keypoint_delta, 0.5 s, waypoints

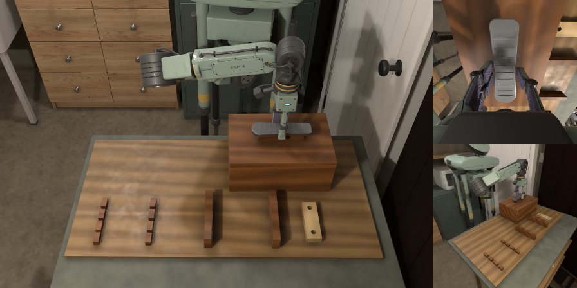R 177 915 942, 0 100 0, -2 0 -100, 47. Base. Camera 1097, -1 72 69, 100 1 0

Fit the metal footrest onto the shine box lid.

R500505500500499513500499487
